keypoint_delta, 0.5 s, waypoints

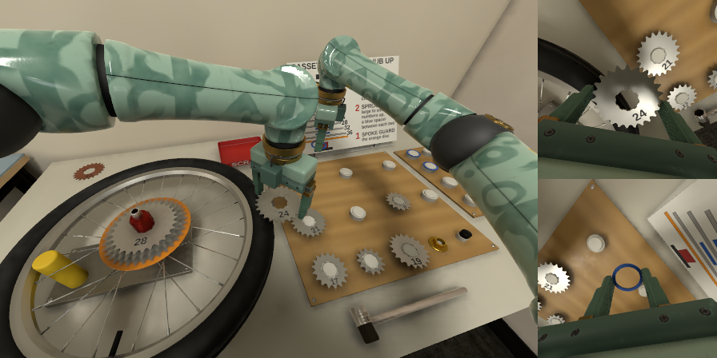R 147 316 494, -1 100 0, 28 0 96, 43. L 23 317 275, -1 100 1, 81 1 -59, 99. Base. Head -14 43. Camera 441, 0 68 73, 100 0 0

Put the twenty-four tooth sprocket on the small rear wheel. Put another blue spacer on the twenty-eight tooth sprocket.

R501500499502500510496500491 L501500500491499506507499494 B500515500 E502500
